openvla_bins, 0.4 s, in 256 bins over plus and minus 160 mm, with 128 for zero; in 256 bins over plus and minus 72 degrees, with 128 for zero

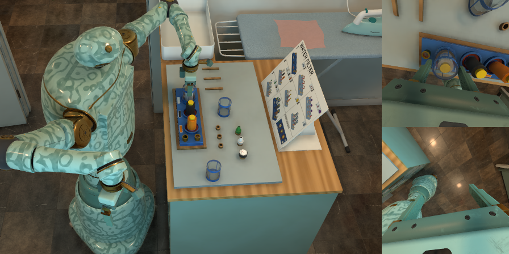R -220 235 1354, -3 65 76, -28 73 -63, 110. L -7 -174 2009, -4 64 77, 4 77 -64, 63. Base. Camera 2427, 3 -64 -77

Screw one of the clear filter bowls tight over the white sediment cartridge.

128 128 128 128 128 128 255 128 128 128 128 132 133 117 128 128 128
